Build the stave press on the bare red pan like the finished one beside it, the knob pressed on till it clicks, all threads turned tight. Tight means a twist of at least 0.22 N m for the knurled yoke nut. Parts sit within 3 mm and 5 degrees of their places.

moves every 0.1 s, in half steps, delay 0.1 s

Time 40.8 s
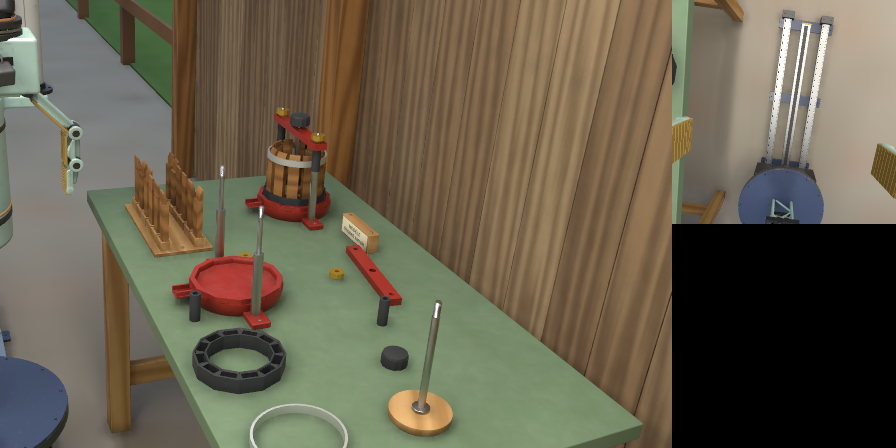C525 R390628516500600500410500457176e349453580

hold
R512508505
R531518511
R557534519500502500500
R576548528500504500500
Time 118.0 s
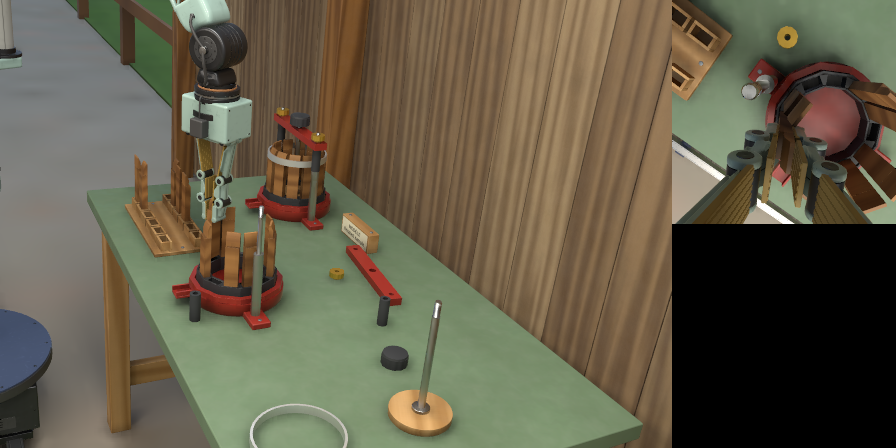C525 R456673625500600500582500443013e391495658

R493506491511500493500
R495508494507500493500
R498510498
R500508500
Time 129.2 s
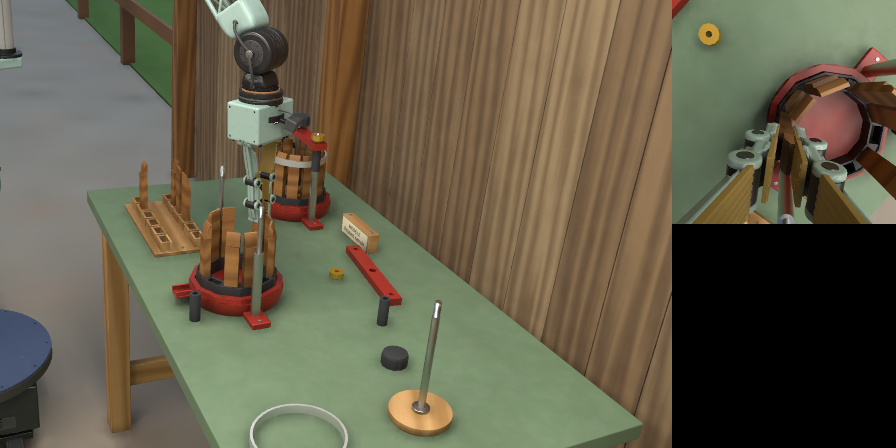C525 R479674630505600497444500417013e401504665

R500508500500500500500
R500506502
R498504502
R496504504
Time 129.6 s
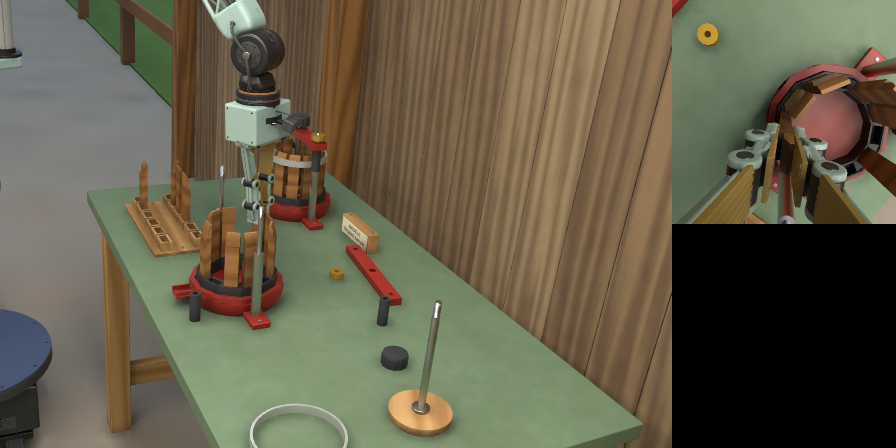C525 R479675630506600496444500417013e401504665

R498506502
R500510500504500504500
R504514498505500506500
R504518496505500506500
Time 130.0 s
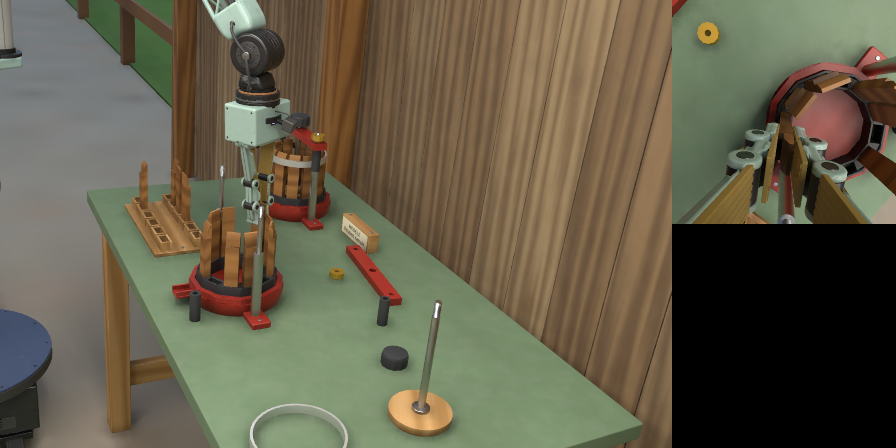C525 R478675630505600496444500417013e401504665

R504520496
R502508498
hold
R502498500500500500500
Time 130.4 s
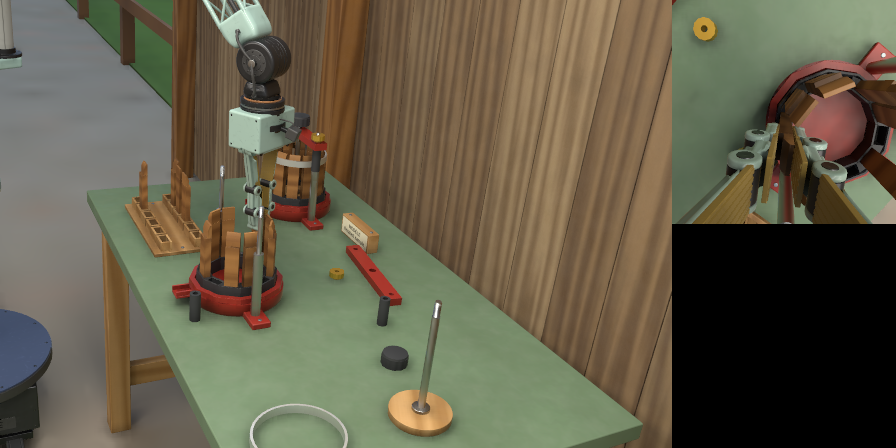C525 R479678630503600498443500418013e403508663

hold
hold
R502512498502500502500
R504520496504500504512
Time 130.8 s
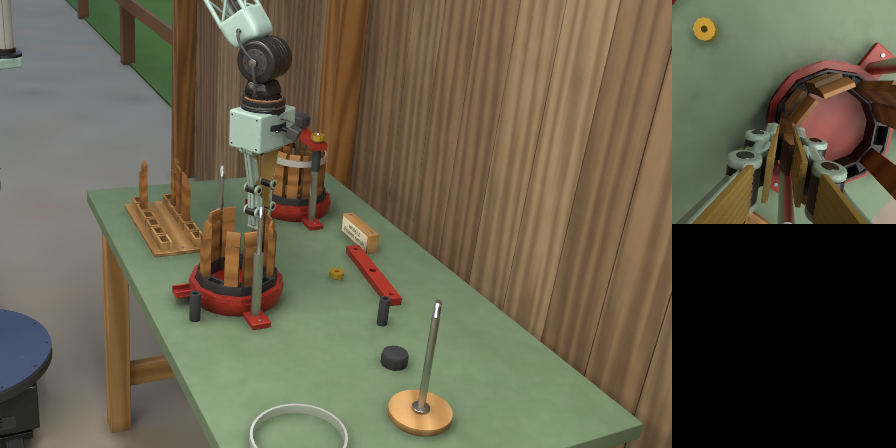C525 R479679630502600499443500418013e403509663

R504518496
R502506498
hold
R500496500
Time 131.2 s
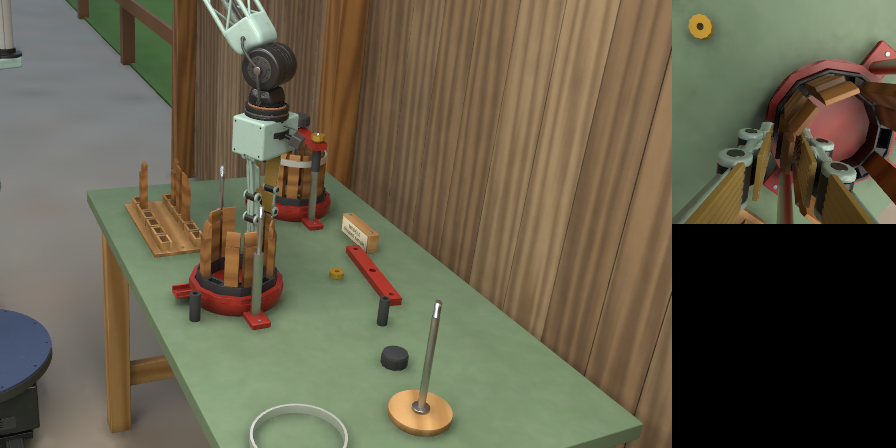C525 R480681629500600500443500417025e405512662

R500474500
R500446500
R500414500
R500394504
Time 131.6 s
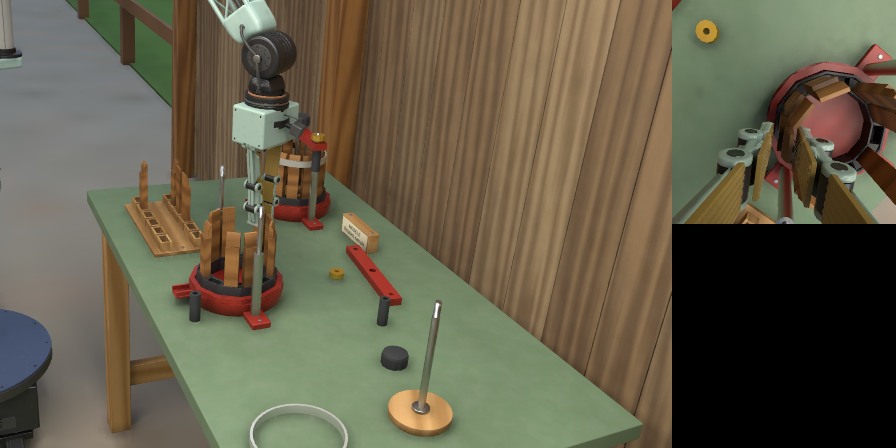C525 R480670629501600500443500418025e401505664

R495384518502502502500
R487394535502506502509
R476432570500510502500
R466470600500514502500
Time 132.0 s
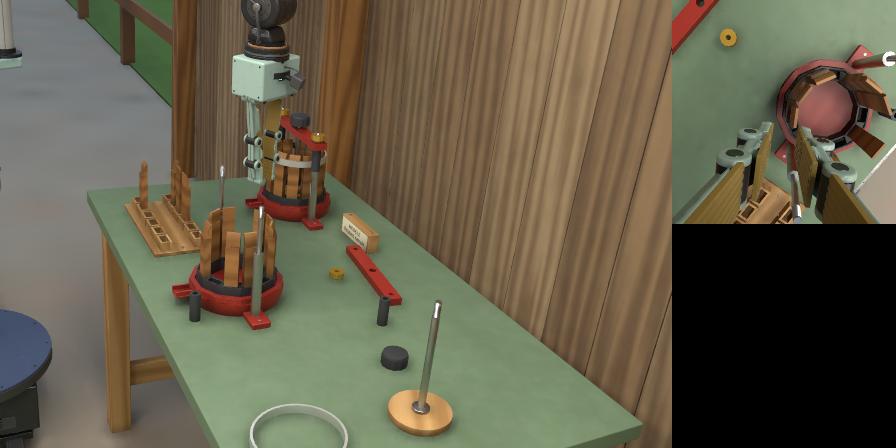C525 R478650634501600500441501419031e394493668

R461496615502518502500
R455504615502518504500
R443508612502518504500
R437508609502518502500
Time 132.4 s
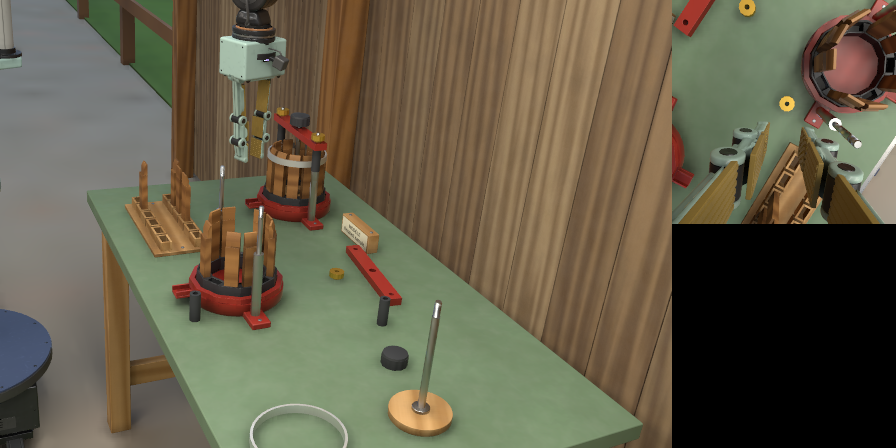C525 R469649659501600499431500427034e389482682

R426506600504518502500
R418508594504518502500
R413510589504518502500
R411508587504518504500
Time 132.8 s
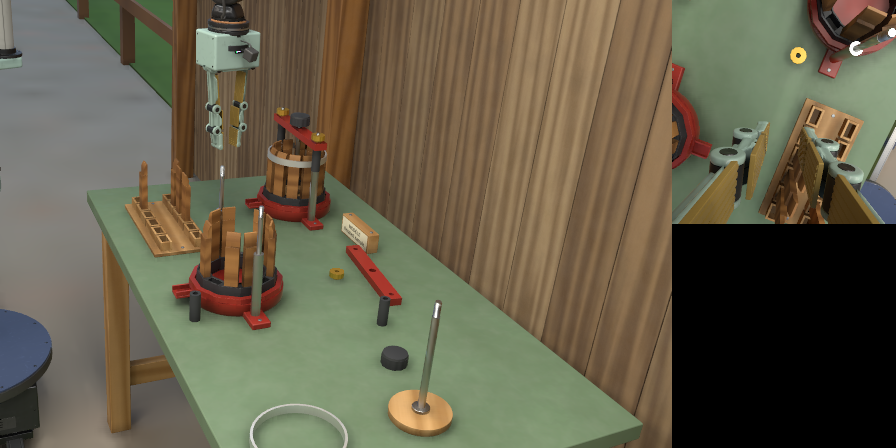C525 R453651680502600499422501438034e383472695

R411506587504518504500
R413508587504518504500
R411512587504518504500
R415524581504518504500
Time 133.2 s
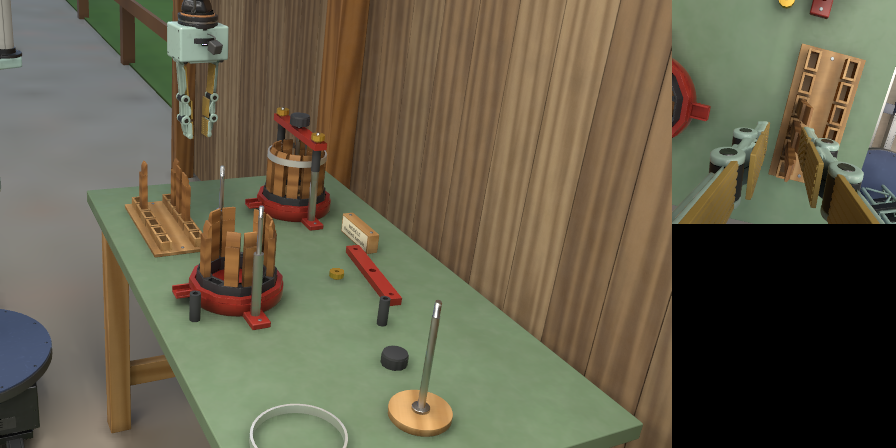C525 R432652701502600499413501450034e375463708

R435556563504514504500
R456582543504508504500
R478584520
R492560505502502502500
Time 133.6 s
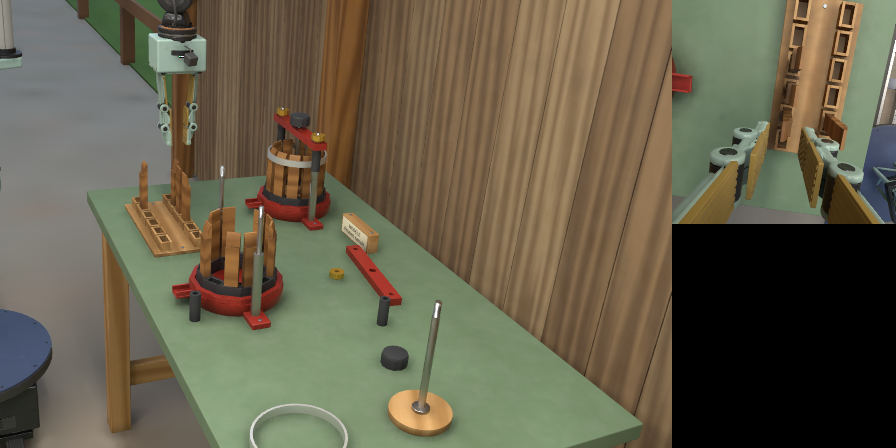C525 R422665711501600499410500456034e380467713

R498528500
hold
hold
hold
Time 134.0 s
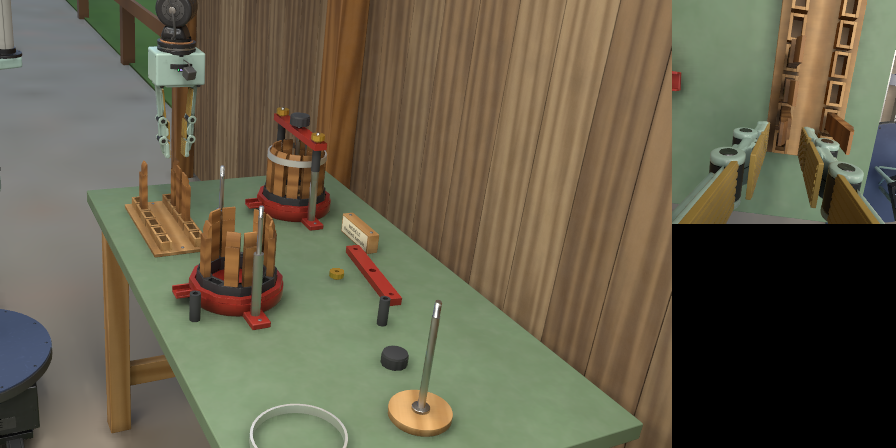C525 R421670711500600500410500457034e387473713

R500520498
R500538498500498500500
R500558500
R500566500
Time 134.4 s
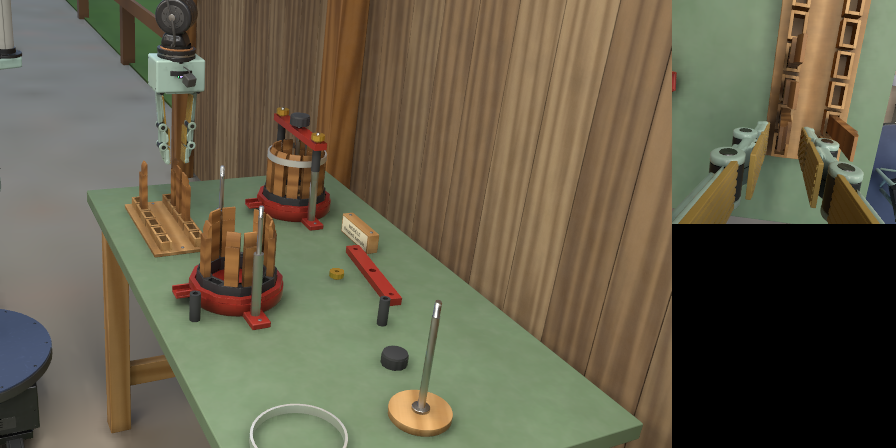C525 R421676711500600500410500456034e390476713

R500558500
R500540500500500500466
R498518500
hold
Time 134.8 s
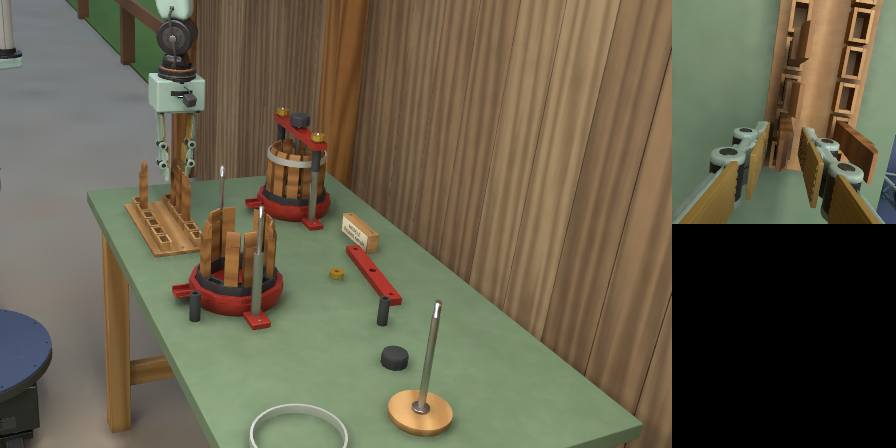C525 R421687711499600500410499456033e399487712

hold
hold
hold
R500496500
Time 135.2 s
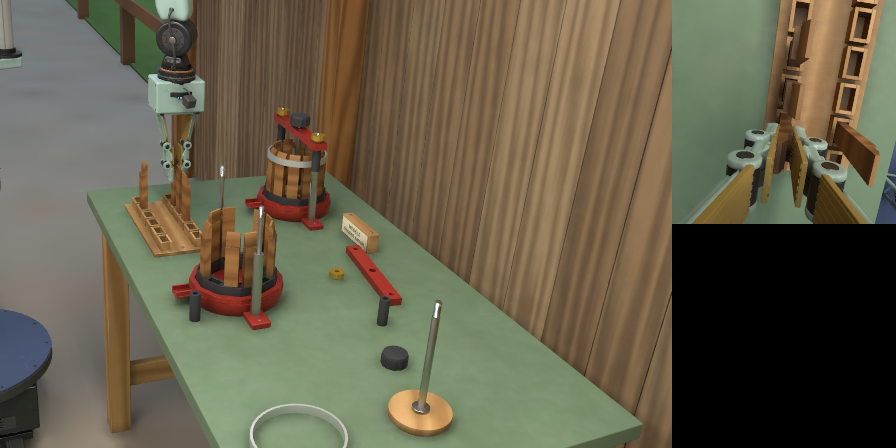C525 R421687711500600500410500456013e399487712

R500474500
R500448500
R498414500
R500392500
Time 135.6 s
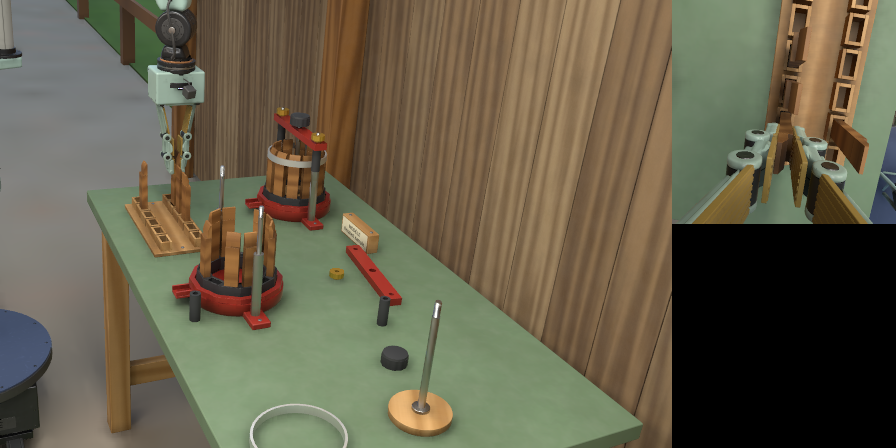C525 R421676711501600500410500456013e391477713

R500380500
R500378500
R505378492
R508384479500498502500
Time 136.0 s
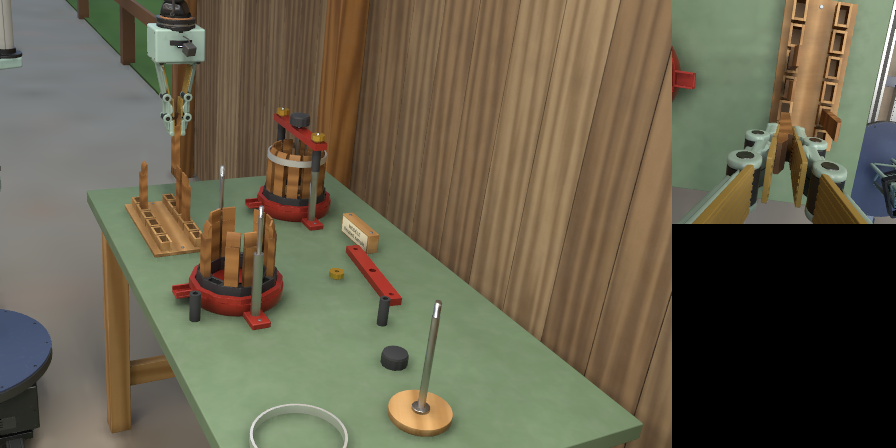C525 R421653711501600500410501456013e375463714

R520414445502492502500
R533444412502488502500
R541474389500486502500
R542490383498486500500
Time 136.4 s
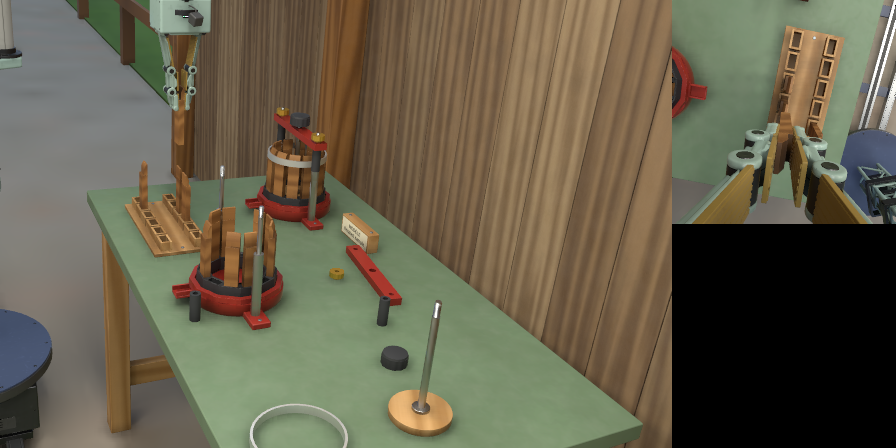C525 R427636694499600502414500449013e362454704

R544498381496486498500
R542500381496484498500
R542498381494484498500
R544498379494484498500
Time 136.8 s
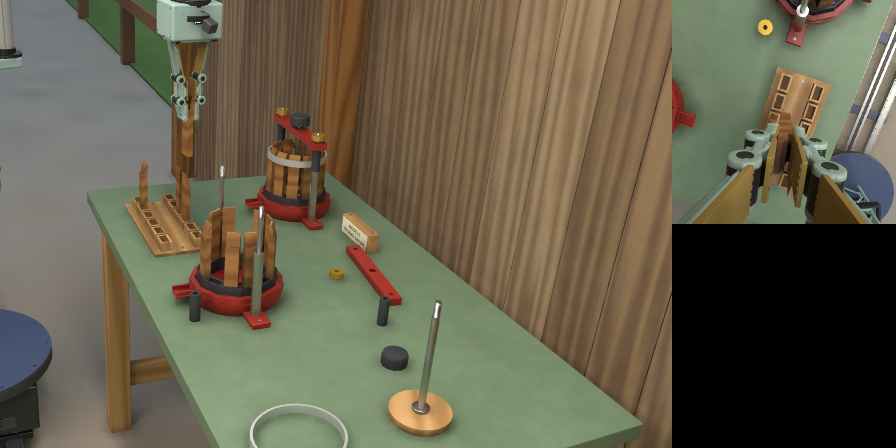C525 R436635669500600502420501439013e365459690

R544498381494484500500
R542498381496486500500
R542498381496486498500
R544498379496484498500
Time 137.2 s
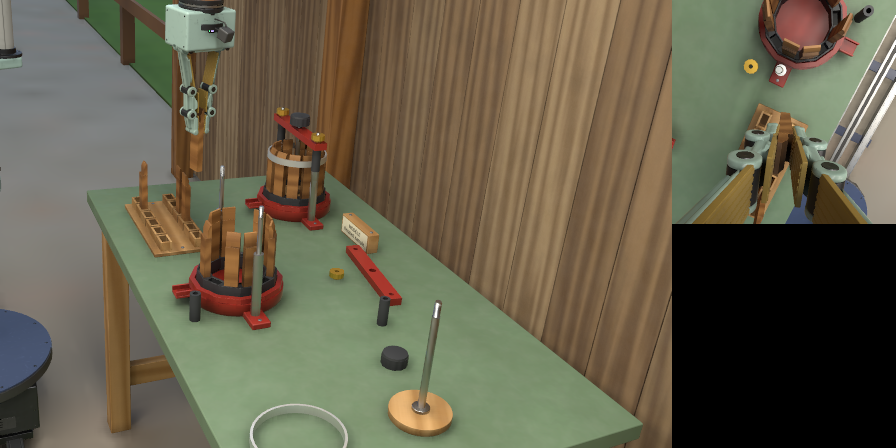C525 R444634647499600502427501432013e369464680

R544498381496484498500
R544500381494484498500
R542500381494484498500
R542504383496484496500
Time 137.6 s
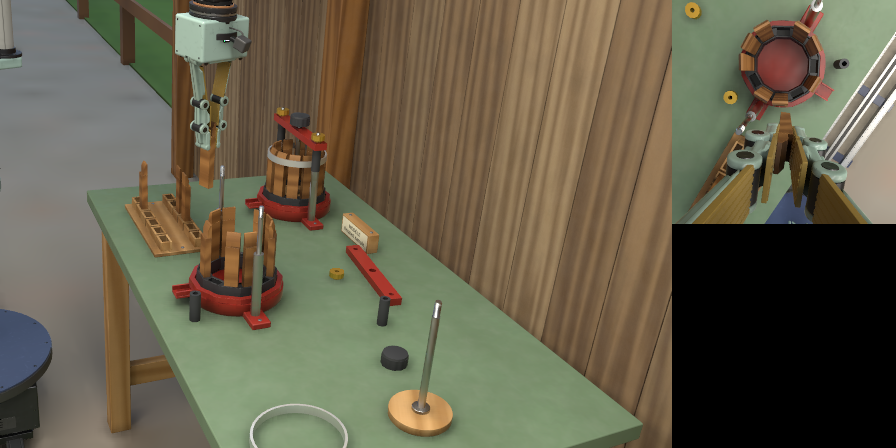C525 R454633618499600502437501422013e374475663

R537534395496486498500
R531566414496490498500
R522600450
R508616481494498496500
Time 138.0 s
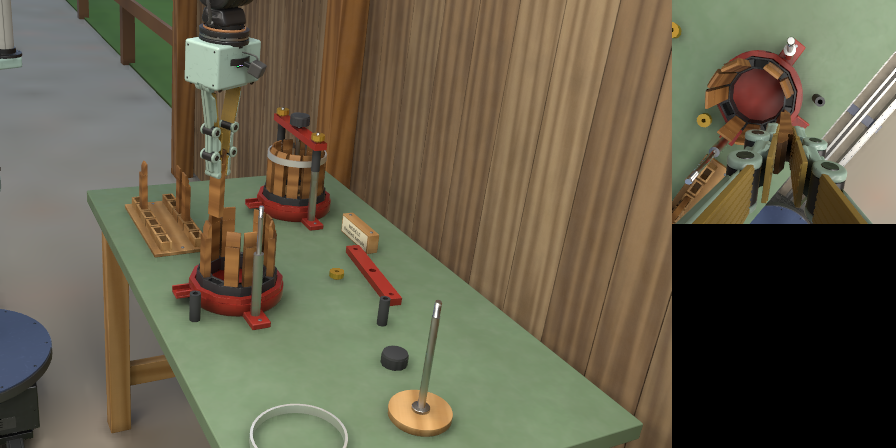C525 R460645601498600503443501418013e382490650

R502622496494498496500
R500616500
R500594502
R500564502
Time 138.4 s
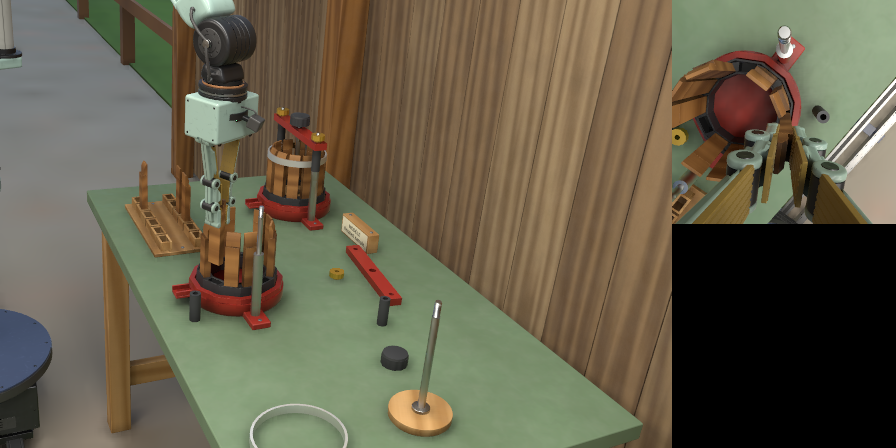C525 R460669600499600501444500417013e389502645

R500530502
hold
hold
hold
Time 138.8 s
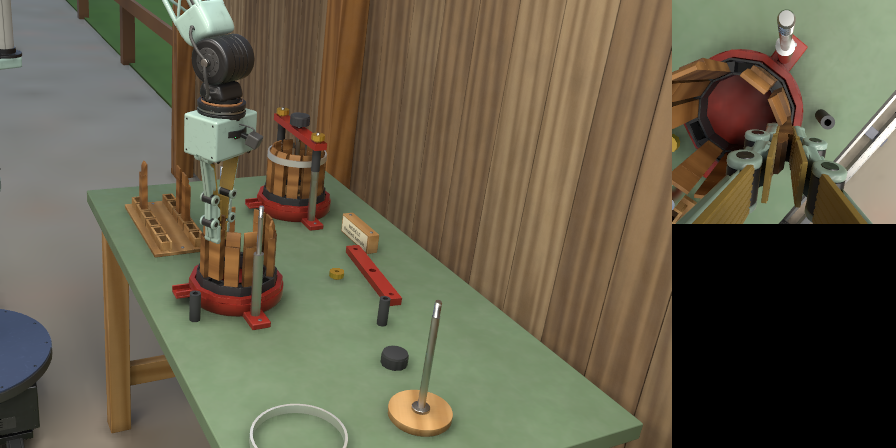C525 R460673600500600500444500417013e390504645

hold
R498500500
hold
hold
hold
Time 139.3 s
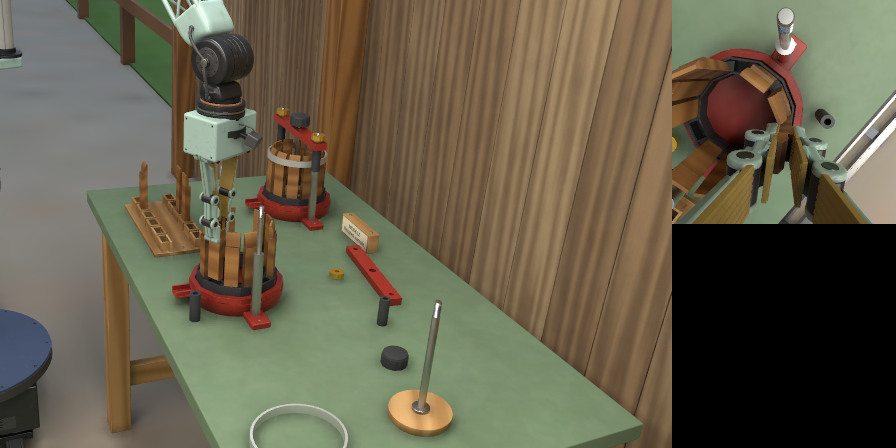C525 R460673600500600500444500417013e390504645

R502502498502500502500
R502506498504502506500
R504510496505502508500
R504510498
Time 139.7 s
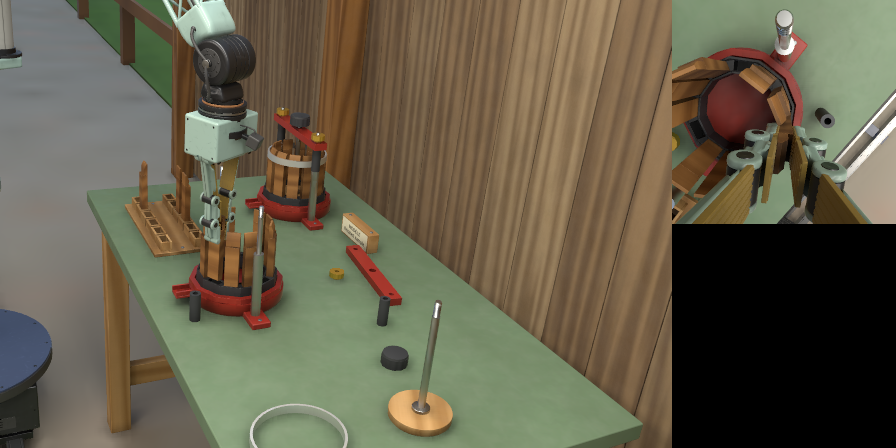C525 R460673600498600501443500418013e391506644

R502510498
hold
R502502498498500498500
R502502498
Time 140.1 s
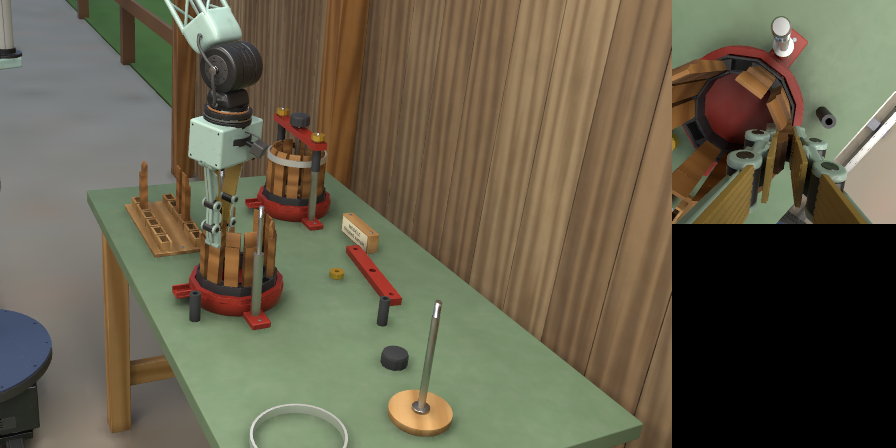C525 R461675600496600503443500418013e393509643

R502504498
R500506500
R498508502498500498500
R496510504496500496500
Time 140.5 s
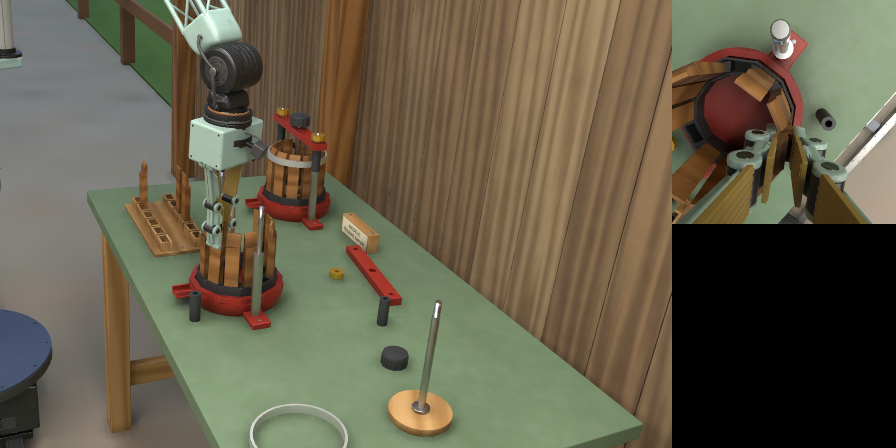C525 R461676599496600503443500418013e393510643

R496508504496500496500
R498506502
hold
hold
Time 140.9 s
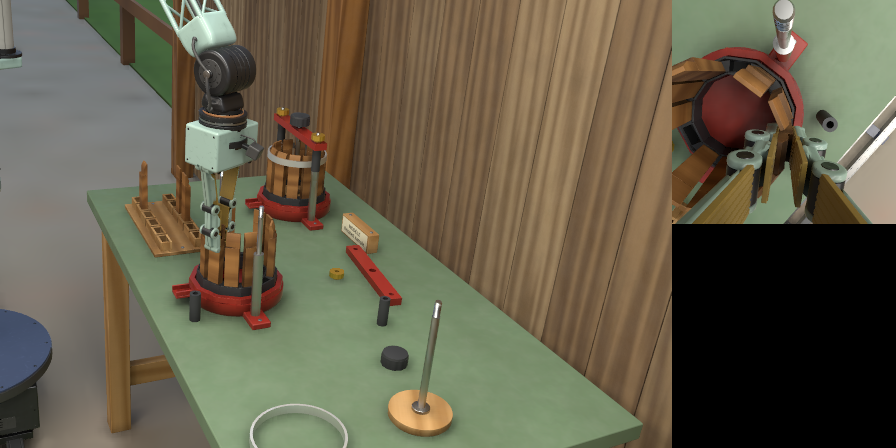C525 R460678600499600500443500418013e393508644

hold
hold
hold
R498510500500500498500
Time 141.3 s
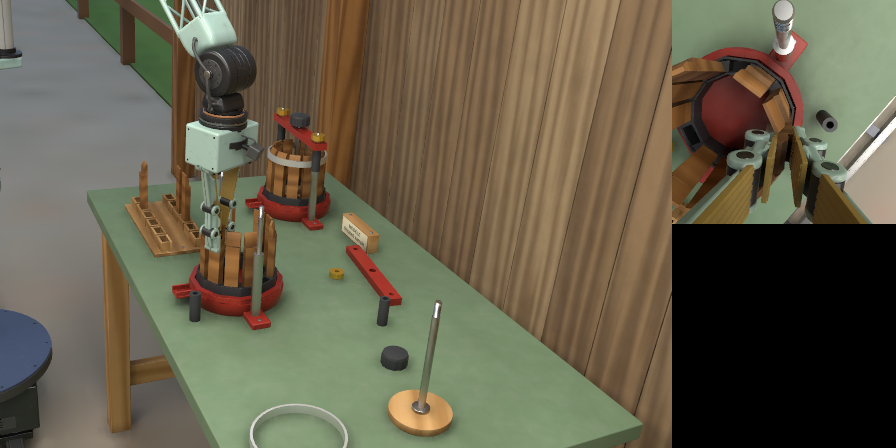C525 R461678600499600501443500418013e393509644

R496518502498500496512
R496516502
hold
hold
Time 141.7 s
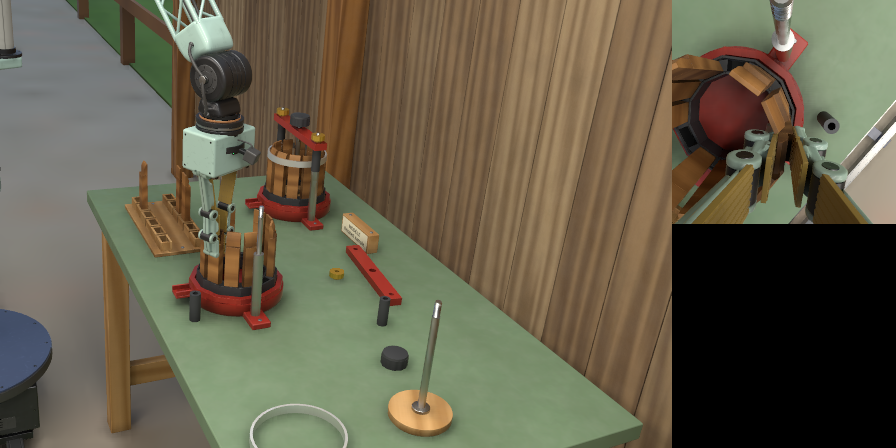C525 R460681600500600500443500418024e393509643

R500496500
R500476500
R500450500
R500418502
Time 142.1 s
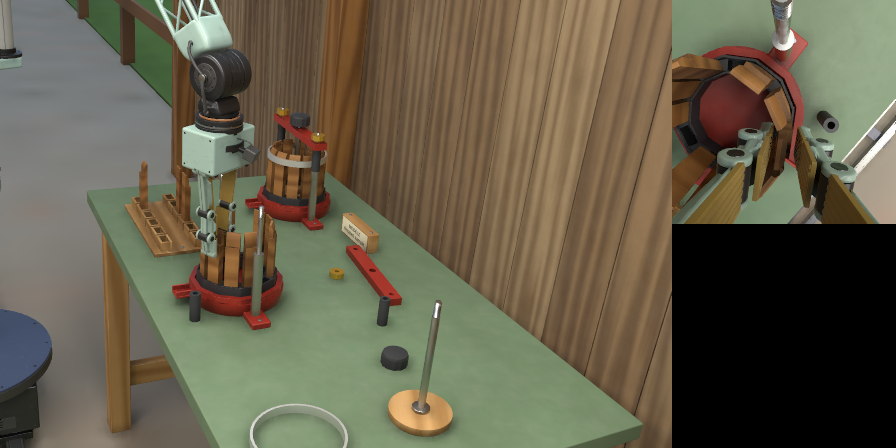C525 R460677600501600500443500418025e391505644

R493400507500502500509
R477404532500506502500
R455424559502510502500
R441458582502512502500
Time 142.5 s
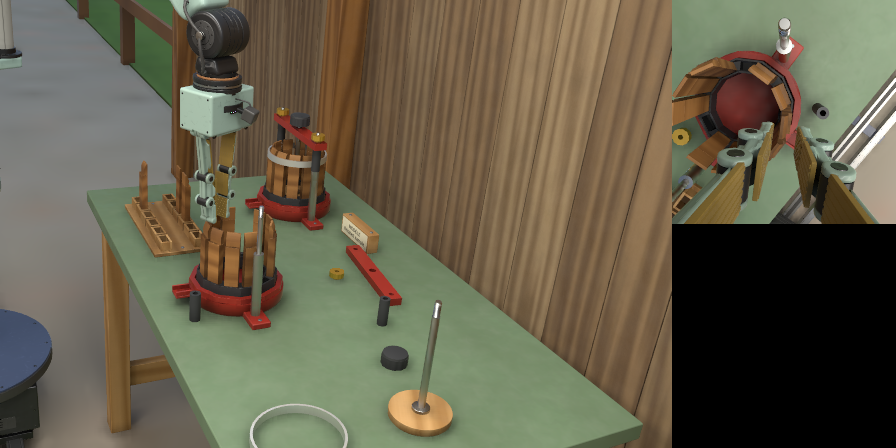C525 R457658605501600499440500420031e382489652

R430484591502514502500
R428498597502514502500
R426500598504514504500
R426498596504516504500
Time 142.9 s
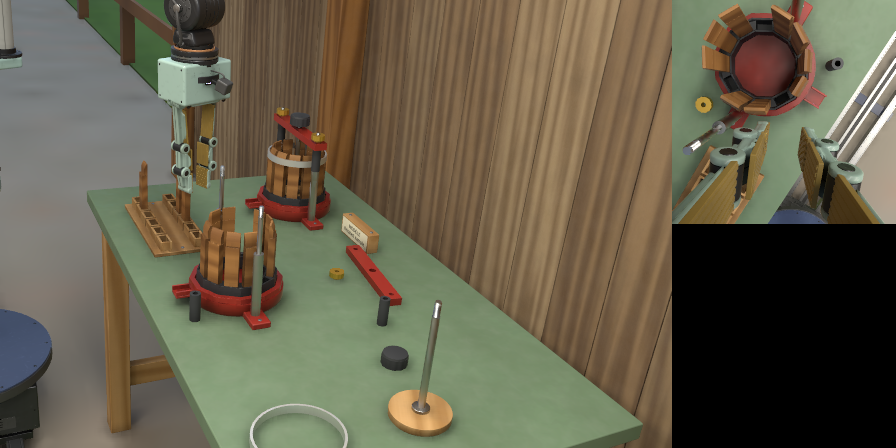C525 R444654622502600498434500425034e377479661

R428500597504516504500
R426500596504514504500
R426498598504514504500
R428500599504516504500
